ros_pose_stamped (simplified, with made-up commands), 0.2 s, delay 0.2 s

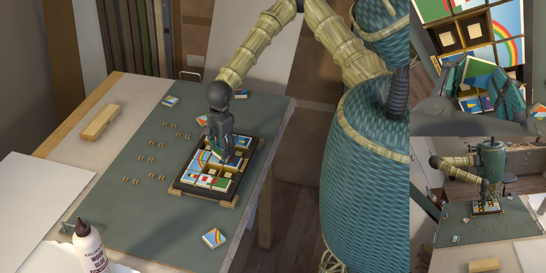R 570 -173 1011, 0 -1 -100, 86 -51 1, 51. Base. Camera 86 961 2073, 34 -70 -63, -92 -38 -8
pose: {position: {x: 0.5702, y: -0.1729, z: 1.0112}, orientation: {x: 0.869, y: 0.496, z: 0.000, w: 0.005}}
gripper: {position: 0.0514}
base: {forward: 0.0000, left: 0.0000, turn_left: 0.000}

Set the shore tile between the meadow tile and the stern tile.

pose: {position: {x: 0.5280, y: -0.1069, z: 1.0073}, orientation: {x: 0.718, y: 0.696, z: -0.002, w: 0.001}}
gripper: {position: 0.0455}
base: {forward: 0.0001, left: 0.0000, turn_left: 0.000}
